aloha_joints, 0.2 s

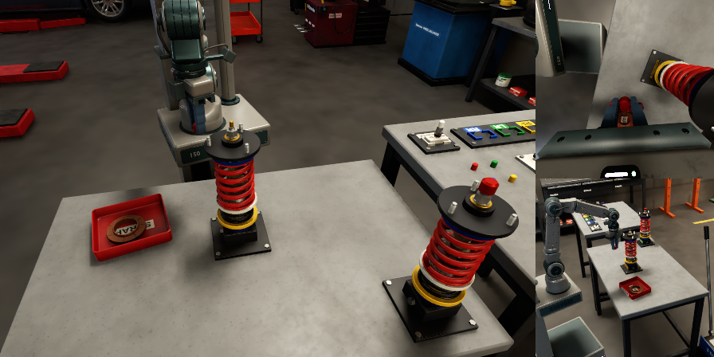R joints 7 5 -9 107 0 68 65, 453 -106 238, 0 0 -100, 99 16 0, 20. Torso joints 371. Base. Camera 1134 -256 618, -71 34 -62, 43 90 0
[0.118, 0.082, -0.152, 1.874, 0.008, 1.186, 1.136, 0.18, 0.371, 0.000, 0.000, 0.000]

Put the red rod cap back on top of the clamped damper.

[0.104, 0.130, -0.139, 1.652, 0.012, 1.365, 1.129, 0.00, 0.371, 0.000, 0.000, 0.000]
